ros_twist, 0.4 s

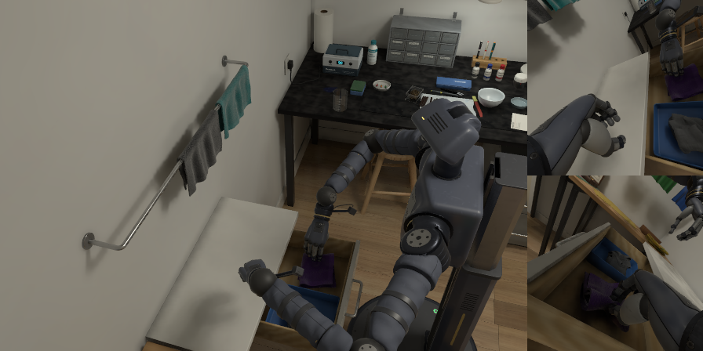R 395 14 63, 0 22 -98, 1 98 22, 3, tips 12 40 124, 20 57 125, 4 59 126, -13 51 121, -27 54 109. L 506 312 257, 6 -7 -100, -58 81 -9, 26, tips 15 -27 124, 21 -67 125, 4 -67 125, -13 -68 122, -28 -70 110. Base. Camera 159 1063 1458, 28 -68 -68, -94 -33 -6

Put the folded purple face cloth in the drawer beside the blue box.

right_twist: {linear: {x: 0.000, y: -0.027, z: -0.051}, angular: {x: -0.44, y: 0.01, z: -0.04}}
right_gripper: {position: 0.000}
right_thumb: {thumb_x: 0.000, thumb_y: 0.000, thumb_z: 0.000}
right_index: {index_x: 0.000, index_y: 0.000, index_z: 0.000}
right_middle: {middle_x: 0.000, middle_y: 0.000, middle_z: 0.000}
right_ring: {ring_x: 0.000, ring_y: 0.000, ring_z: 0.000}
right_little: {little_x: 0.000, little_y: 0.000, little_z: 0.000}
left_twist: {linear: {x: 0.000, y: 0.000, z: 0.000}, angular: {x: 0.00, y: 0.00, z: 0.00}}
left_gripper: {position: 0.026}
left_thumb: {thumb_x: 0.000, thumb_y: 0.000, thumb_z: 0.000}
left_index: {index_x: 0.000, index_y: 0.000, index_z: 0.000}
left_middle: {middle_x: 0.000, middle_y: 0.000, middle_z: 0.000}
left_ring: {ring_x: 0.000, ring_y: 0.000, ring_z: 0.000}
left_little: {little_x: 0.000, little_y: 0.000, little_z: 0.000}
cmd_vel: {linear: {x: 0.000, y: 0.000}, angular: {z: 0.000}}
